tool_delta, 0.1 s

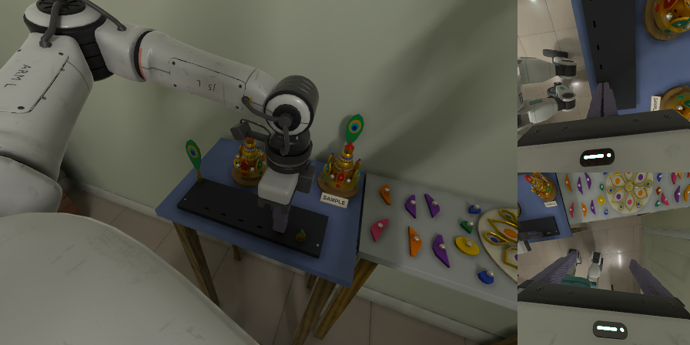R 345 75 70, 0 100 0, 78 0 -62, 128. L 44 400 279, 0 100 0, 37 0 93, 2. Base. Head 38 43. Camera 437, 0 68 73, 100 0 0

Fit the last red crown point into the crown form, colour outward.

R500500500 L505508473500500500498 B500500500
